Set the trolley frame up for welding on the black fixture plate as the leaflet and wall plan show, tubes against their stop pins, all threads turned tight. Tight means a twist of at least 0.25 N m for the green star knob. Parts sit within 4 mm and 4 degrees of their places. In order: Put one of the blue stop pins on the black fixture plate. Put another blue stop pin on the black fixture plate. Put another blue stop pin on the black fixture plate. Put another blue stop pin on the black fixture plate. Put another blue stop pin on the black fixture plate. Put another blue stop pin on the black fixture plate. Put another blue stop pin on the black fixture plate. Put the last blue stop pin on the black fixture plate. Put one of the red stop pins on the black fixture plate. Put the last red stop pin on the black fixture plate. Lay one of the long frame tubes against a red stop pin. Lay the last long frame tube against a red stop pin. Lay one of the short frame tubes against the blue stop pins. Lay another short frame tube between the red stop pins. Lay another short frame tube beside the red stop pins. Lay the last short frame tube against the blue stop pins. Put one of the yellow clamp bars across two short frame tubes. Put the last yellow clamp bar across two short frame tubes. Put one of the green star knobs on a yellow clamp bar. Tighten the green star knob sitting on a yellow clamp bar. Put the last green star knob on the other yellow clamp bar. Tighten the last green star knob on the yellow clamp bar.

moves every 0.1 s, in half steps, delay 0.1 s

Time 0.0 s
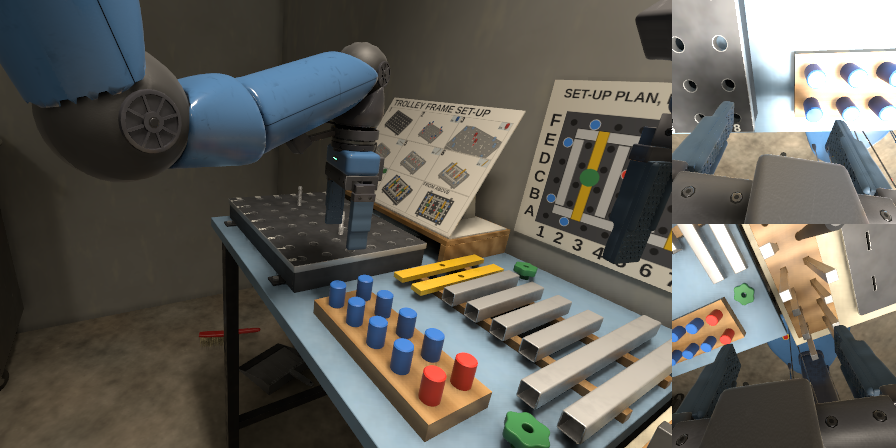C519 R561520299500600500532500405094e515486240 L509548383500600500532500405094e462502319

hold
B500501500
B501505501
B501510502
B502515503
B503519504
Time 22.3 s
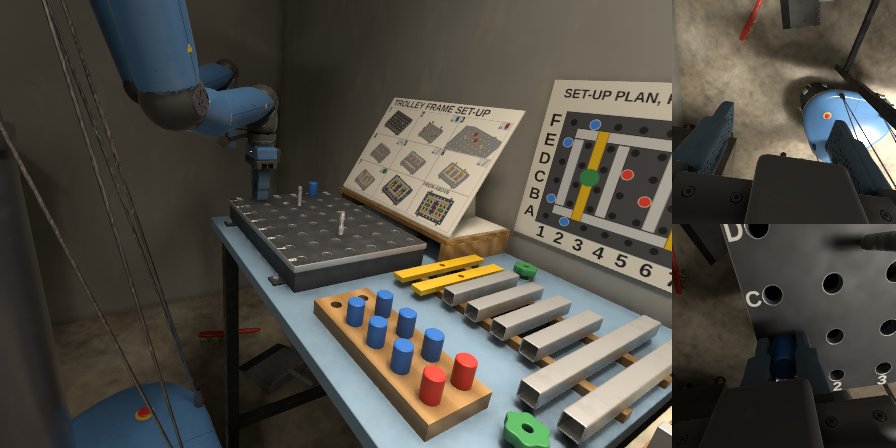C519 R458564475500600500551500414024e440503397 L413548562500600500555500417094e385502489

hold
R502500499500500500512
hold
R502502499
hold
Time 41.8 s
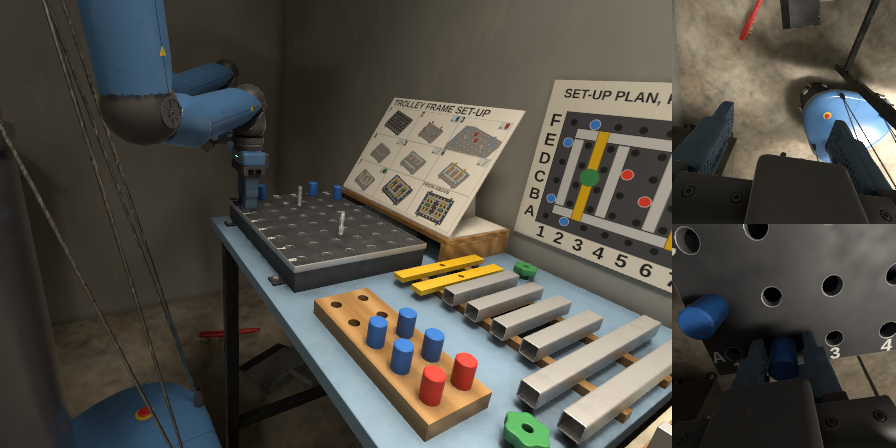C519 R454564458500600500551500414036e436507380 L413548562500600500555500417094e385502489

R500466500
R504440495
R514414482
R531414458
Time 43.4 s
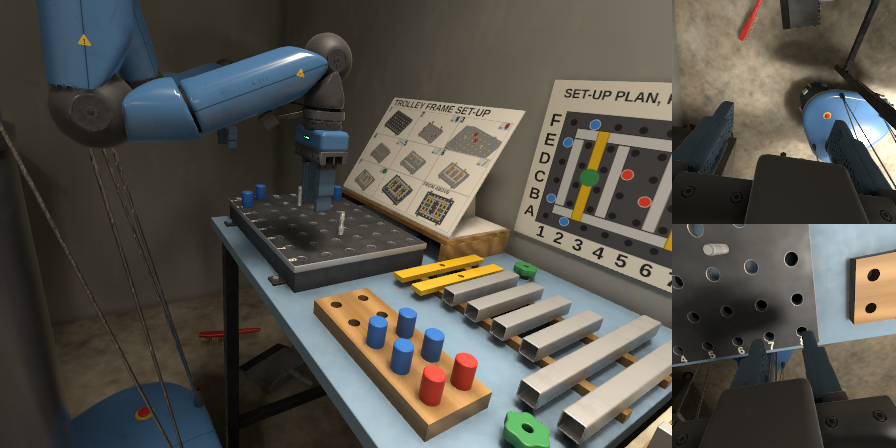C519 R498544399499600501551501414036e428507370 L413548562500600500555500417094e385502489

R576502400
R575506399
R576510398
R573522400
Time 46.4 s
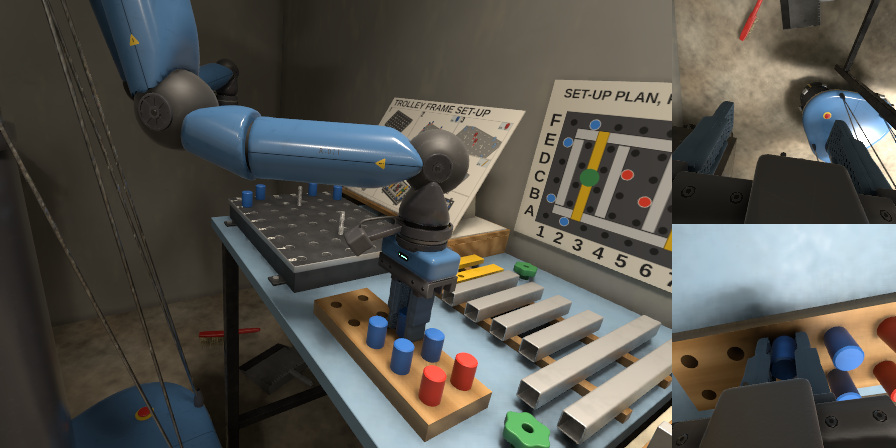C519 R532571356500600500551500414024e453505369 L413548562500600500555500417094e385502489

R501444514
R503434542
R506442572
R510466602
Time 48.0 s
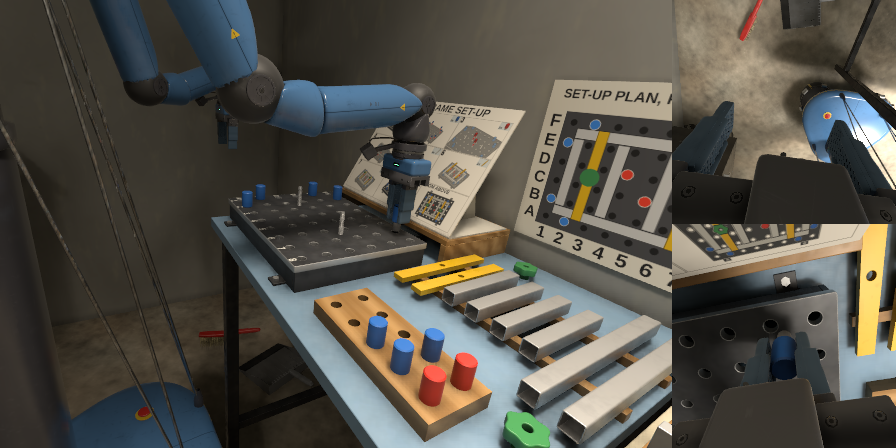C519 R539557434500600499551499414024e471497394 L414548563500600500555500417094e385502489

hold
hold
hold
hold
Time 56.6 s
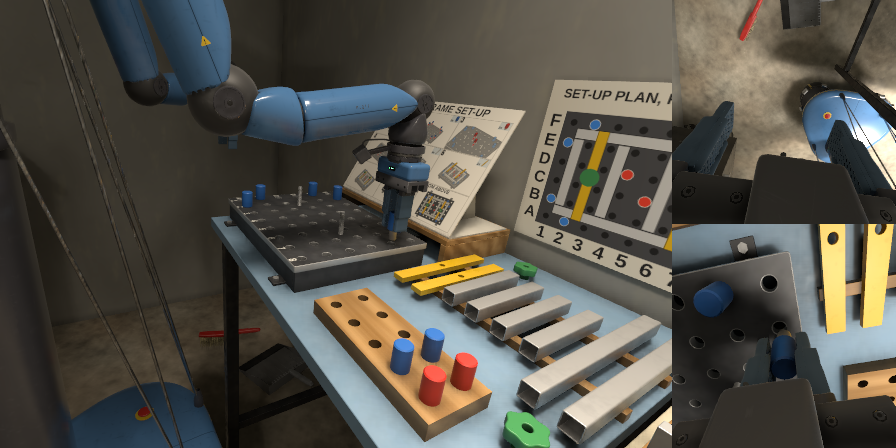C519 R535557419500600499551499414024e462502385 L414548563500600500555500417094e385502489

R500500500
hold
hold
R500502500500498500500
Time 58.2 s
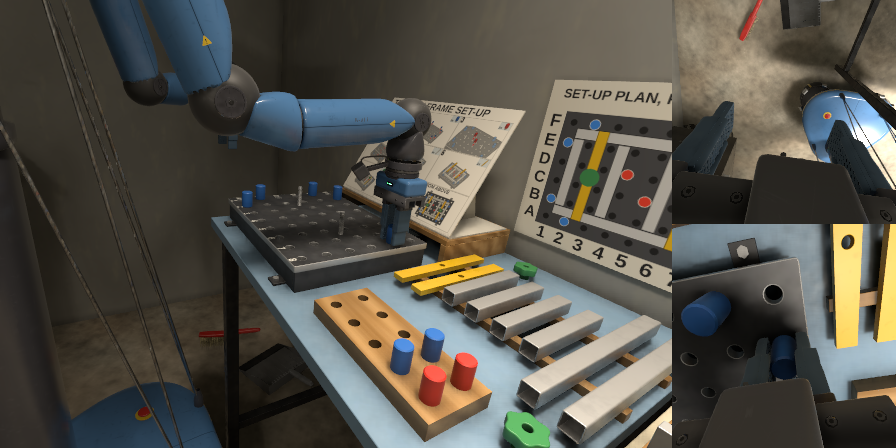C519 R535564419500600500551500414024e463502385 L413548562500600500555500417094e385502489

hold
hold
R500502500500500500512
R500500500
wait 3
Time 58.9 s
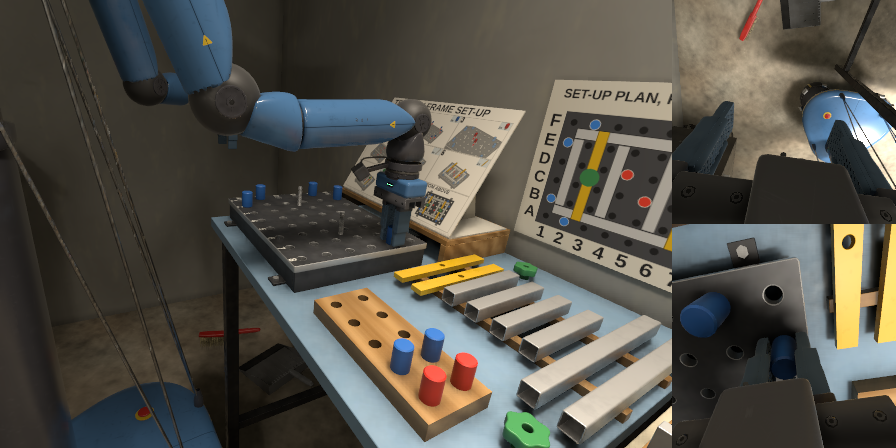C519 R535564419500600500551500414033e463501386 L413548562500600500555500417094e385502489

hold
R500486500
R500460500
R499434488
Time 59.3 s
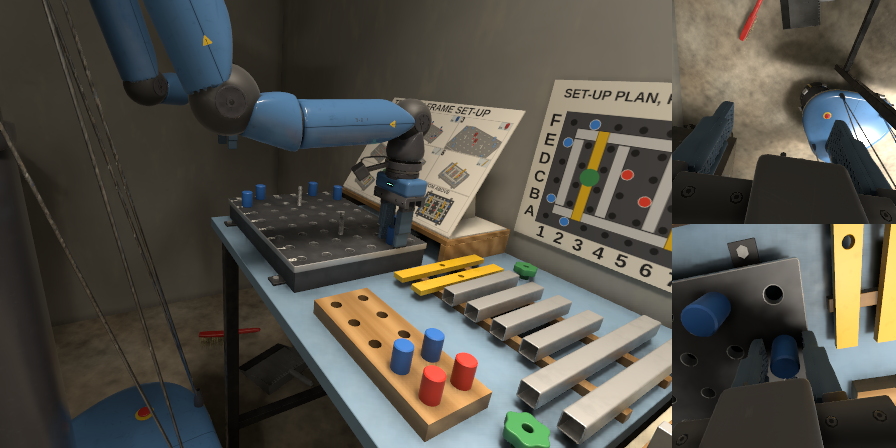C519 R535561419500600500551500414036e463502386 L413548562500600500555500417094e385502489

R501414467
R502424434
R503460402
R505488380
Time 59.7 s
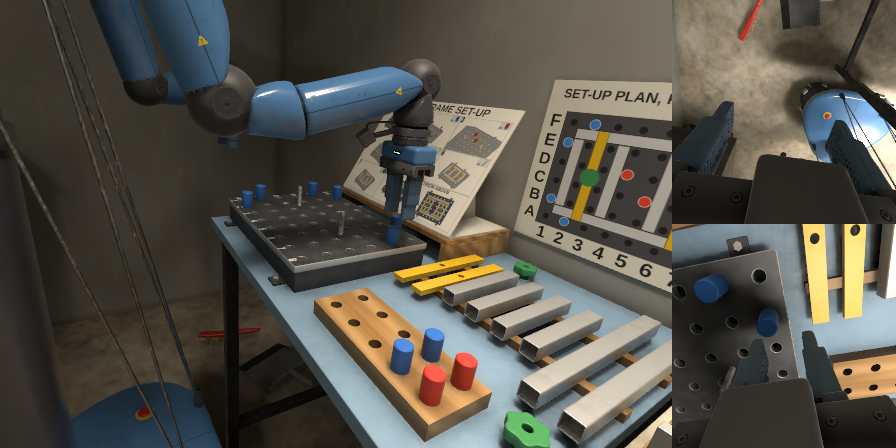C519 R536546409501600500551500414036e461503381 L413548563500600500555500417094e385502489

R506498375
R506500375
R504500376
R502504377
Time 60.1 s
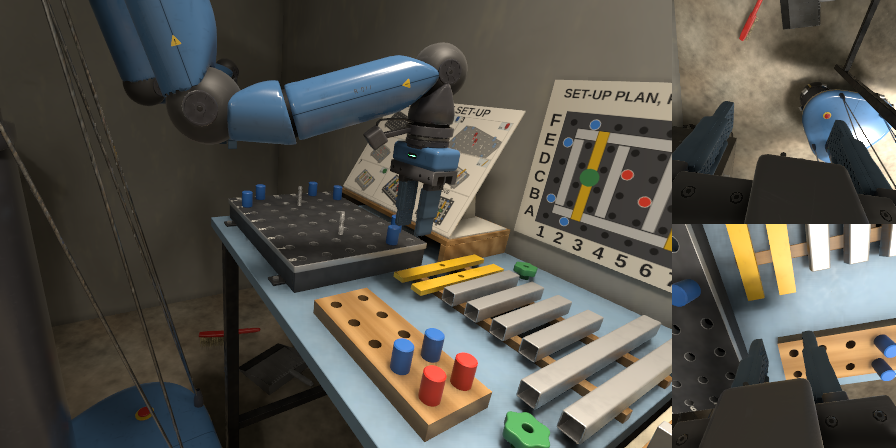C519 R537545385500600500551500414036e459504375 L413548562500600500555500417094e385502489

R505510378
R505524380
R505542385
R504554410
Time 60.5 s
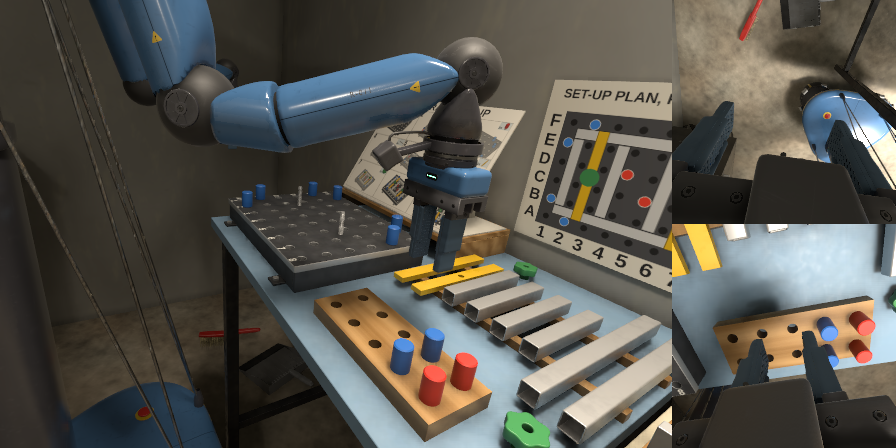C519 R537547358500600500551500414036e460503369 L413548562500600500555500417094e385502489

R502558449
R502544479
R501520494
hold
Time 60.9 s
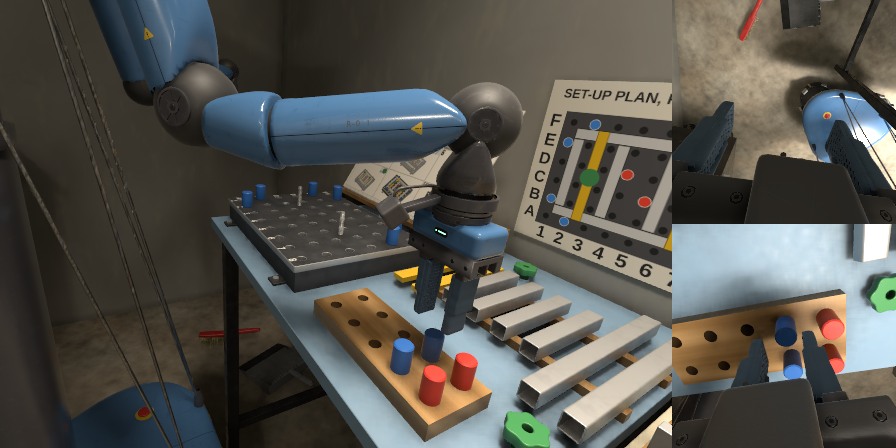C519 R538559345500600500551500414036e461503365 L414548562500600500555500417094e385502489

hold
hold
R499524498
R499548498
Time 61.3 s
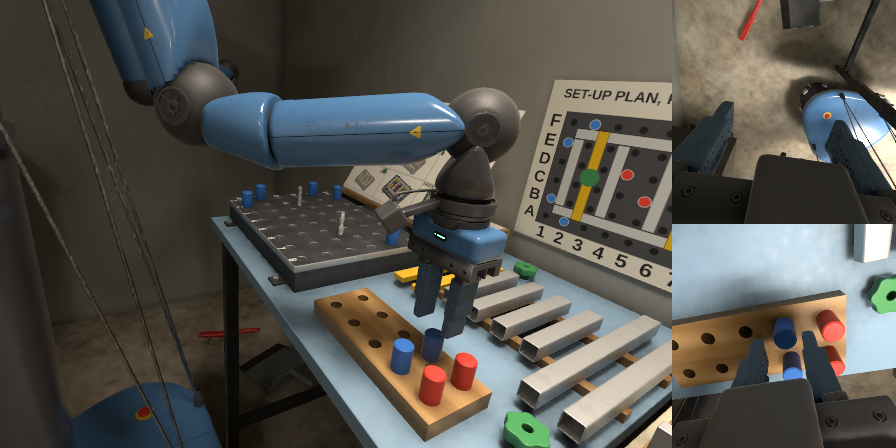C519 R538559345500600500551500414036e461503365 L413548562500600500555500417094e385502489

R499552498
R500542500
R500524500
hold
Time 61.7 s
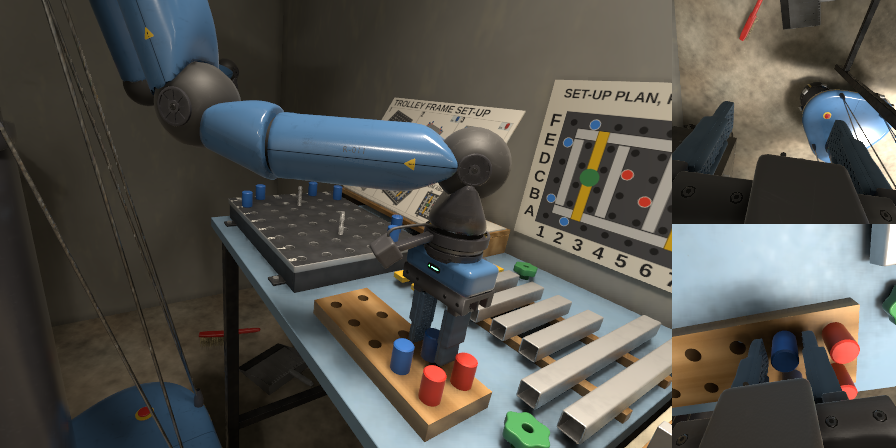C519 R538570345500600500551500414036e461503365 L414548562500600500555500417094e385502489

hold
hold
hold
R500500500501500502477
hold
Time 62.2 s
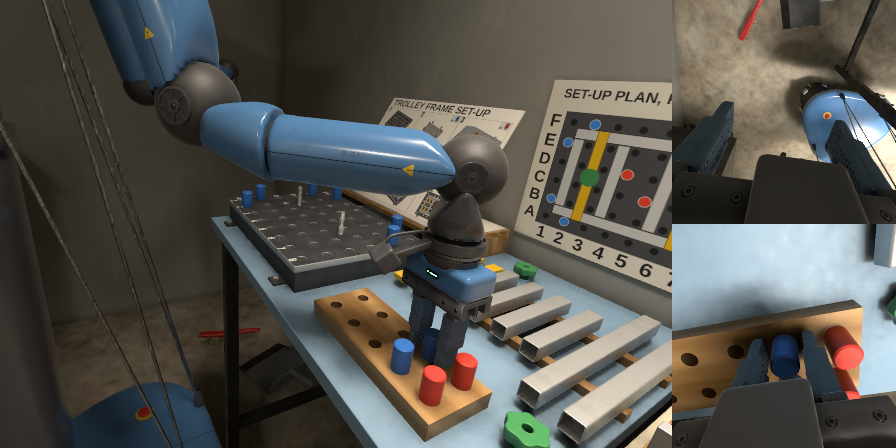C519 R538571345500600500551500414036e461503365 L413548562500600500555500417094e385502489

hold
hold
hold
hold
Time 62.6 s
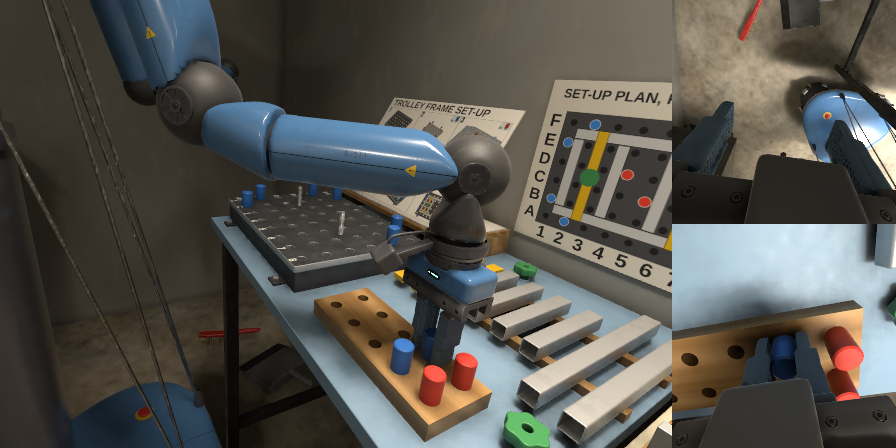C519 R538571345499600500551501414024e462503365 L413548562500600500555500417094e385502489

R500486500
R500462500
R493438507
R481420521
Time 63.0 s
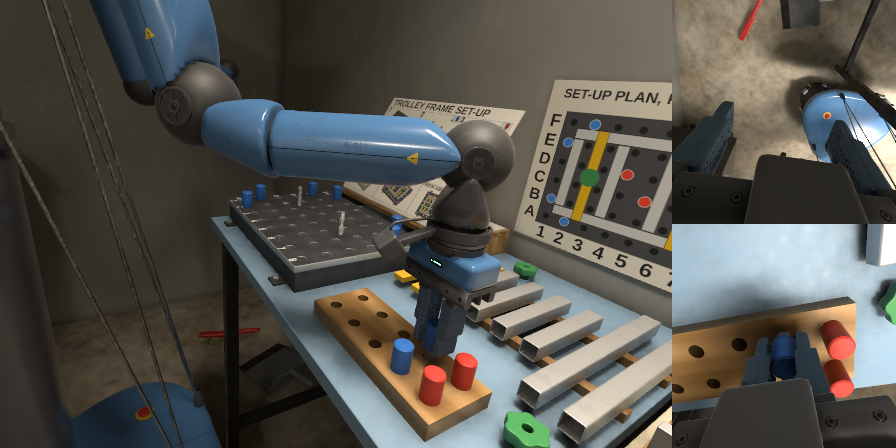C519 R537563345500600500551500414024e460503365 L414548562500600500555500417094e385502489

R460428544
R436456571
R420480590
R416492595
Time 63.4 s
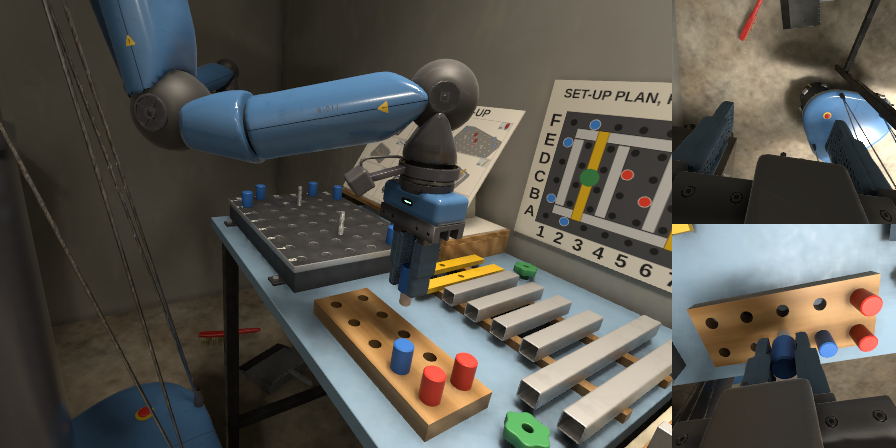C519 R527552357500600500551500414024e452505369 L414548562500600500555500417094e385502489

R416500595
R418502594
R418500594
R416500595
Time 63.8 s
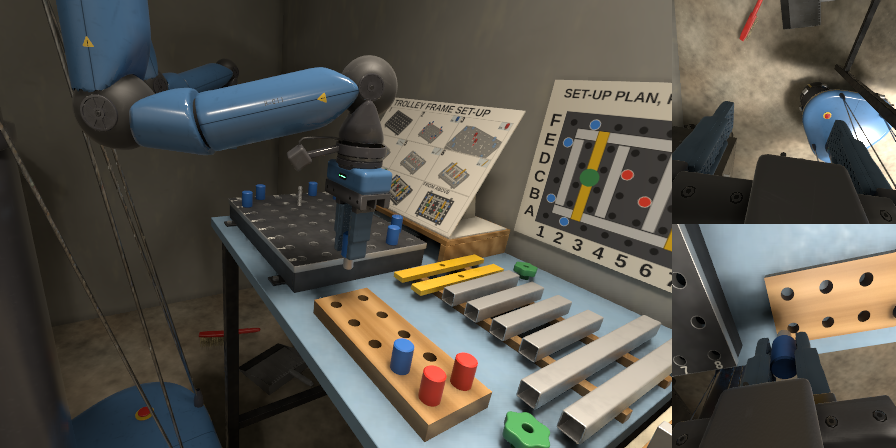C519 R509552378500600500551500414024e433507372 L413548562500600500555500417094e385502489

R417502597
R417504597
R428512582
R450528554
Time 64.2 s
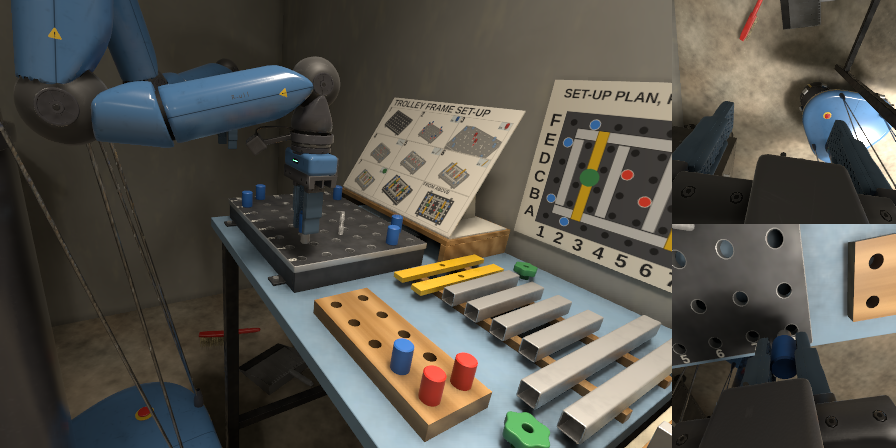C519 R491553399500600499551499414024e421506366 L413548562500600500555500417094e385502489

R474530529
R491516511
R498502504500502500500
hold
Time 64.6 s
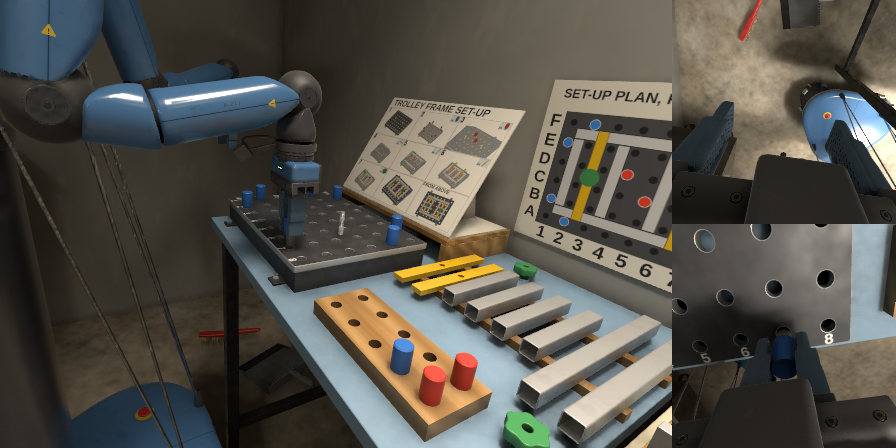C519 R486557404499600500551500414024e419505363 L414548562500600500555500417094e385502489

hold
R500500500
R500502500
R500506500
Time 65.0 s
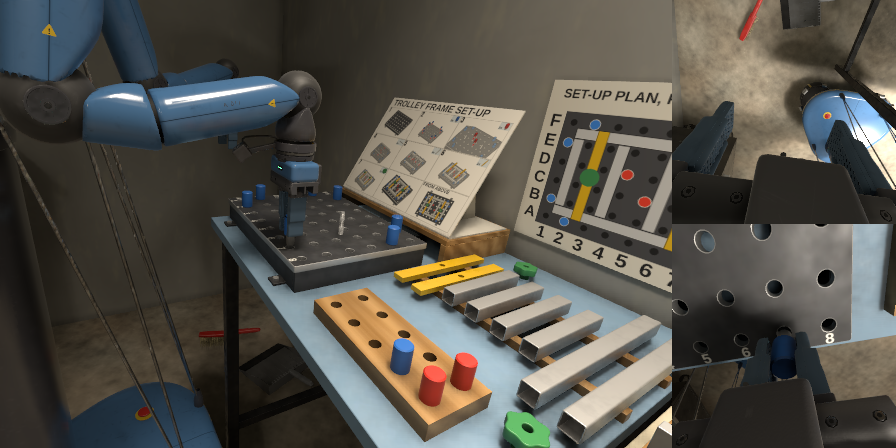C519 R486557405500600500551500414024e419505363 L413548562500600500555500417094e385502489

R500508500
R500510500
R498510501
R500510500
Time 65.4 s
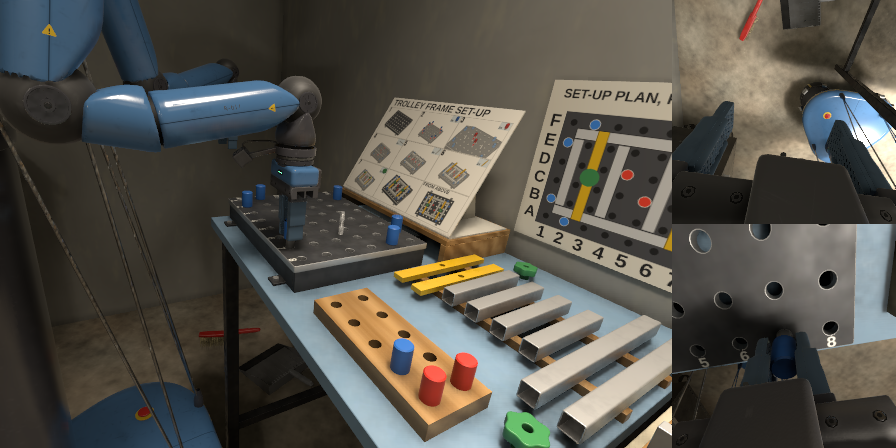C519 R486560405500600500551500414024e419505362 L413548562500600500555500417094e385502489

R500510500502498499500
R500510500
R500510500
R500510500
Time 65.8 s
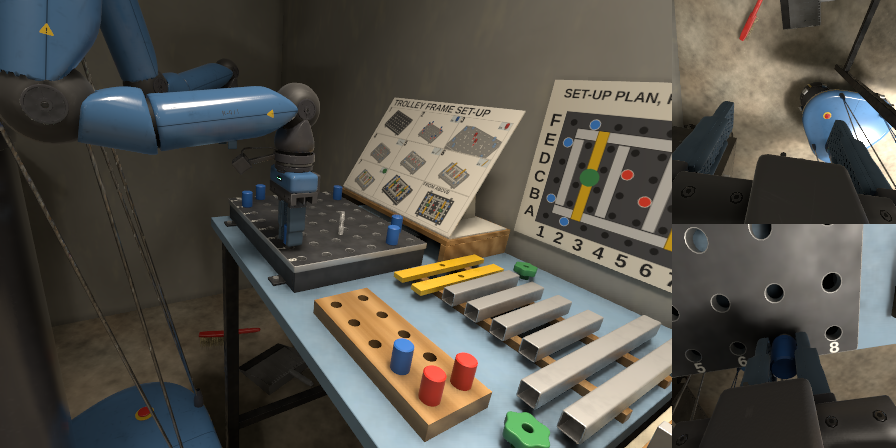C519 R486562405500600500551500414024e418505362 L413548562500600500555500417094e385502489

R500508500
R500506500
hold
hold
R500502500500500500512
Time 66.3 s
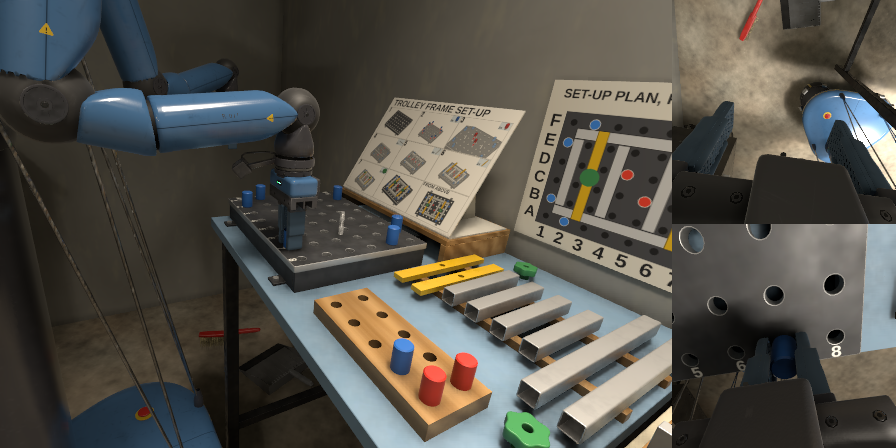C519 R486564405500600500551500414024e418505362 L413548562500600500555500417094e385502489

hold
R500500500
hold
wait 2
R500492500
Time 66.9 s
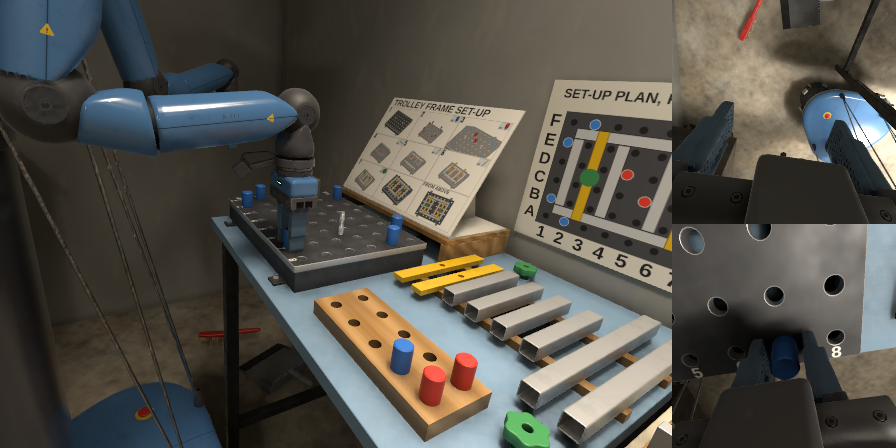C519 R486564405500600500551500414036e418505362 L413548562500600500555500417094e385502489

R500466500
R504438495
R514416475
R531412450
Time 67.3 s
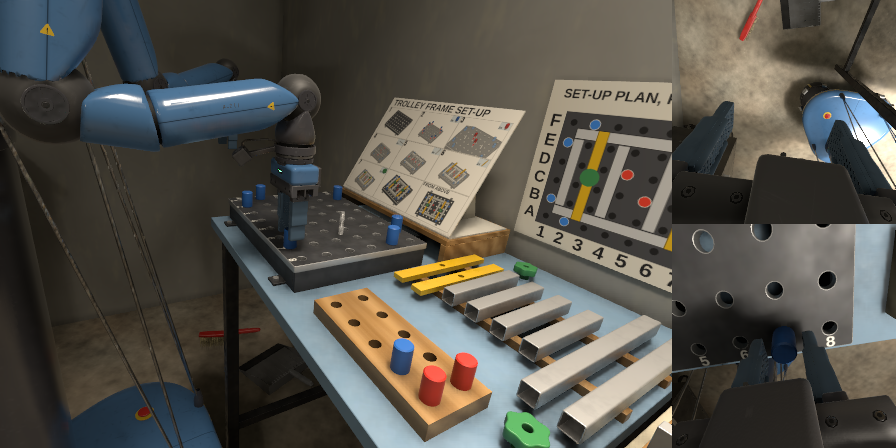C519 R486556404500600500551500414036e418505363 L413548562500600500555500417094e385502489

R550444422
R562480398498502501500
R568496389
R569500388
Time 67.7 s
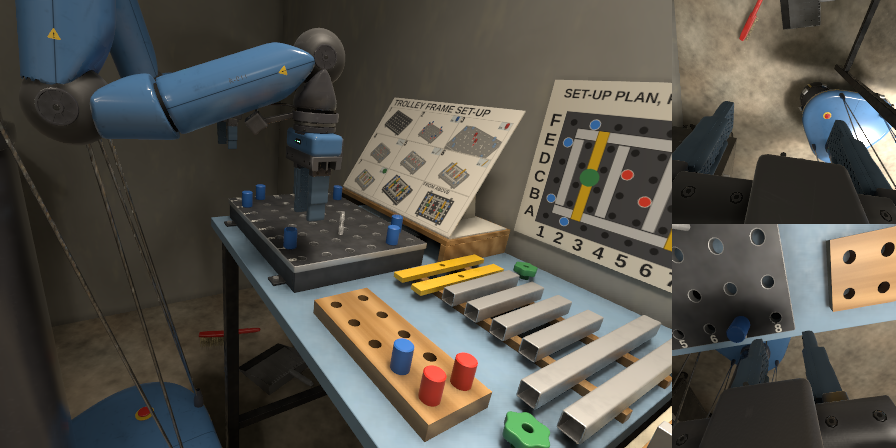C519 R496544388500600501551501414036e422506369 L413548562500600500555500417094e385502489

R568502389
R568504389
R568508389
R566520390
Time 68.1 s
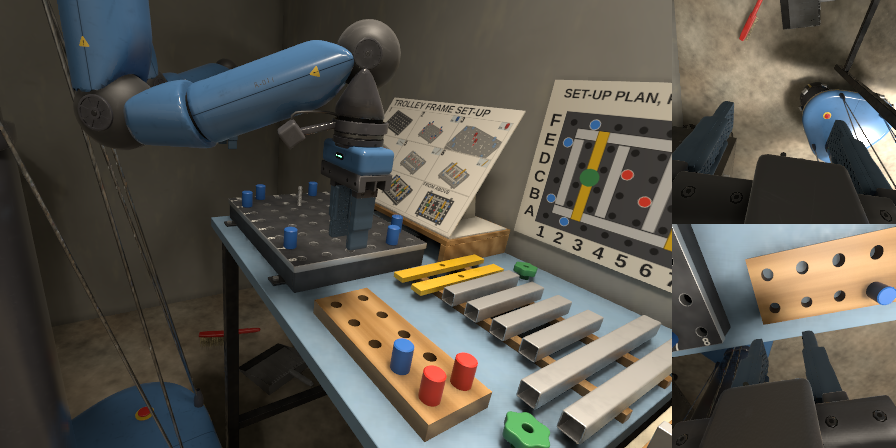C519 R511544364500600501551501414036e435507372 L413548562500600500555500417094e385502489

R562540395
R554554411
R535560443
R516554471
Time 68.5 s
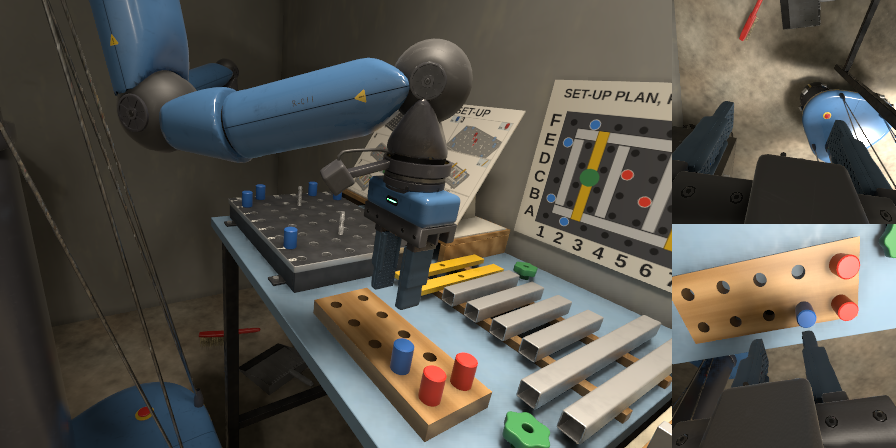C519 R526553341499600501551501414036e452505366 L414548562500600500555500417094e385502489

R503530490
R499508498
hold
hold
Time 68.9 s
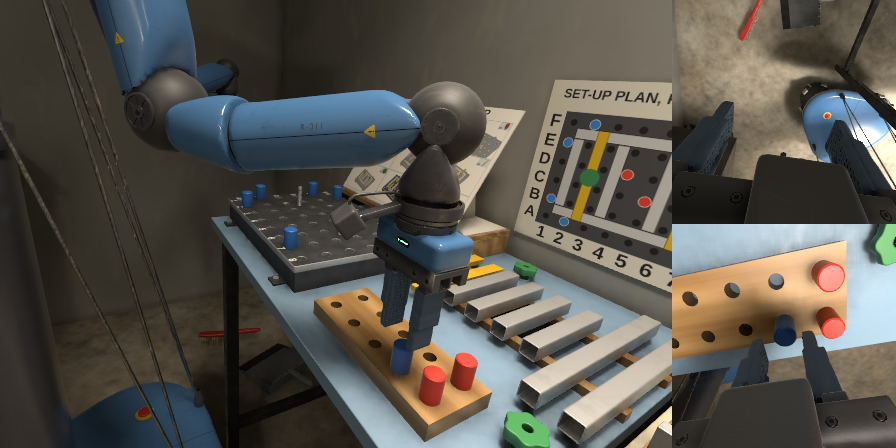C519 R527559338500600500551500414036e452505366 L413548562500600500555500417094e385502489

R504524499
R504548499
R503552500
R500544500
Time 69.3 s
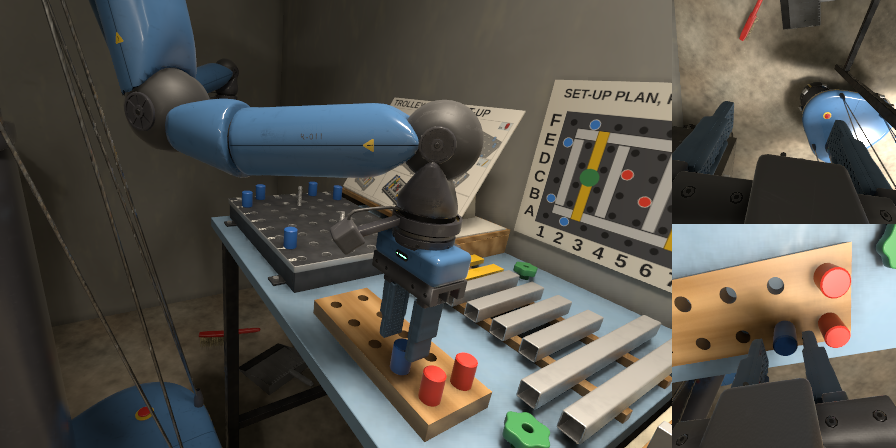C519 R527564338500600500551500414036e452505366 L413548562500600500555500417094e385502489

R500526500
hold
hold
hold
